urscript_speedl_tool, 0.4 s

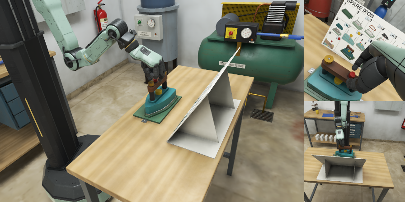R -17 449 897, 8 99 13, 90 -2 -43, 15, tips 20 32 149, 21 80 150, 8 52 89, -13 48 79. Base. Camera 1433, -4 54 84, 100 7 0

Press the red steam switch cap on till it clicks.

speedl(in_tool([0.005, 0.000, -0.039, 0.05, 0.00, 0.01]), a=5)
rq_move(233)
set_thumb([-0.001, 0.012, 0.002])
set_index([0.000, -0.009, 0.000])
set_middle([0.000, 0.000, 0.000])
set_ring([0.000, 0.000, 0.000])
set_base([0.000, 0.000, 0.000])
